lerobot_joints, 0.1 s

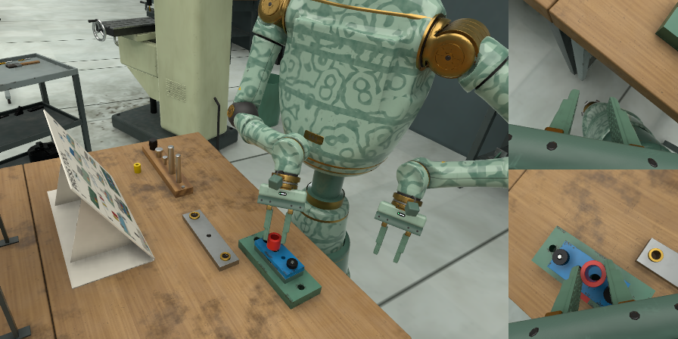R joints 23 6 -66 98 29 -91 -115, 366 69 104, 45 25 -86, 51 -86 2, 31. L joints -12 64 -65 132 4 -82 -61, 171 280 65, 46 8 -88, 17 -99 -1, 39. Torso joints 511. Base. Camera 935 440 699, -67 -53 -52, -66 75 8
{"right_j1.pos": 22.6, "right_j2.pos": 5.7, "right_j3.pos": -65.6, "right_j4.pos": 97.6, "right_j5.pos": 29.2, "right_j6.pos": -91.1, "right_j7.pos": -115.4, "right_grip.pos": 29, "left_j1.pos": -11.7, "left_j2.pos": 63.6, "left_j3.pos": -65.0, "left_j4.pos": 132.1, "left_j5.pos": 3.5, "left_j6.pos": -81.8, "left_j7.pos": -60.7, "left_grip.pos": 35, "t1.pos": 511.2, "forward.pos": 0.0, "left.pos": 0.0, "turn_left.pos": 0.0}

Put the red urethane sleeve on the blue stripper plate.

{"right_j1.pos": 21.5, "right_j2.pos": 6.5, "right_j3.pos": -66.5, "right_j4.pos": 98.2, "right_j5.pos": 28.3, "right_j6.pos": -90.2, "right_j7.pos": -114.8, "right_grip.pos": 26, "left_j1.pos": -11.7, "left_j2.pos": 63.6, "left_j3.pos": -65.0, "left_j4.pos": 132.1, "left_j5.pos": 3.5, "left_j6.pos": -81.8, "left_j7.pos": -60.7, "left_grip.pos": 35, "t1.pos": 511.2, "forward.pos": 0.0, "left.pos": -0.1, "turn_left.pos": 0.0}
